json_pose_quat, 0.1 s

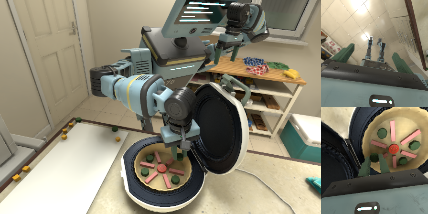R 596 -331 114, 4 12 -99, -25 -96 -13, 25. L 352 101 311, 0 0 -100, 0 -100 0, 110. Base. Camera 896 -635 571, -69 48 -55, 53 84 7
{"right": {"position": [0.596, -0.331, 0.114], "rotation": [0.062, -0.990, 0.128, -0.013], "gripper": 0.025}, "left": {"position": [0.352, 0.101, 0.311], "rotation": [0.000, 1.000, 0.000, 0.000], "gripper": 0.110}, "base": [0.000, 0.000, 0.000]}

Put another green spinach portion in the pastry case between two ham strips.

{"right": {"position": [0.595, -0.332, 0.092], "gripper": 0.016}, "left": {"position": [0.352, 0.100, 0.311]}}
